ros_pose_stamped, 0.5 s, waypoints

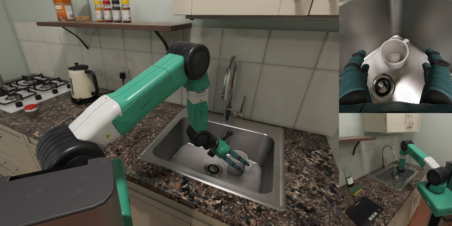R 234 -589 850, 2 -76 -65, -100 -2 -1, 126, tips 19 -74 147, 18 74 147, -18 75 147, -18 -75 147. Camera -315 -108 1433, 84 -27 -47, -31 -95 0
pose: {position: {x: 0.2345, y: -0.5889, z: 0.8499}, orientation: {x: 0.648, y: -0.636, z: 0.302, w: 0.291}}
gripper: {position: 0.1261}
thumb: {thumb_x: 0.0189, thumb_y: -0.0738, thumb_z: 0.1470}
index: {index_x: 0.0184, index_y: 0.0740, index_z: 0.1466}
middle: {middle_x: -0.0184, middle_y: 0.0745, middle_z: 0.1467}
ring: {ring_x: -0.0184, ring_y: -0.0746, ring_z: 0.1466}

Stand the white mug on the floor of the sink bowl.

pose: {position: {x: 0.2186, y: -0.5464, z: 0.9641}, orientation: {x: 0.648, y: -0.637, z: 0.301, w: 0.290}}
thumb: {thumb_x: 0.0189, thumb_y: -0.0737, thumb_z: 0.1471}
index: {index_x: 0.0184, index_y: 0.0733, index_z: 0.1464}
middle: {middle_x: -0.0184, middle_y: 0.0744, middle_z: 0.1468}
